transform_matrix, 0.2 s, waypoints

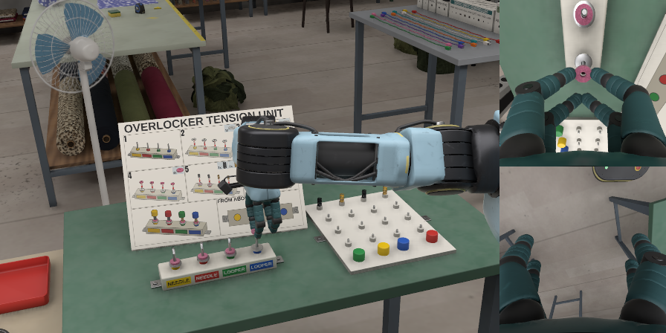R 361 -307 279, 0 0 -100, 0 100 0, 112, tips 19 -66 131, 19 66 131, -19 66 131, -19 -66 131. L 335 528 92, 0 0 -100, 96 29 0, 15, tips 19 16 131, 19 -15 131, -19 -7 130, -19 5 131. Base. Camera -801 492 770, 90 5 -42, 3 -100 -5
right matrix: -1.000 0.001 -0.002 0.361 0.001 1.000 0.000 -0.307 0.002 0.000 -1.000 0.279; gripper: 0.112; thumb: 0.019 -0.066 0.131; index: 0.019 0.066 0.131; middle: -0.019 0.066 0.131; ring: -0.019 -0.066 0.131
left matrix: -0.286 0.958 0.001 0.335 0.958 0.286 -0.001 0.528 -0.001 0.001 -1.000 0.092; gripper: 0.015; thumb: 0.019 0.016 0.131; index: 0.019 -0.015 0.131; middle: -0.019 -0.007 0.130; ring: -0.019 0.005 0.131
base: 0.000 0.000 0.000

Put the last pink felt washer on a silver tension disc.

right matrix: -1.000 0.000 -0.001 0.361 0.000 1.000 0.001 -0.307 0.001 0.001 -1.000 0.279
left matrix: -0.286 0.958 0.002 0.335 0.958 0.286 -0.001 0.527 -0.001 0.002 -1.000 0.083; gripper: 0.000; thumb: 0.019 0.011 0.130; index: 0.019 -0.008 0.129; middle: -0.019 -0.002 0.128; ring: -0.019 -0.001 0.128
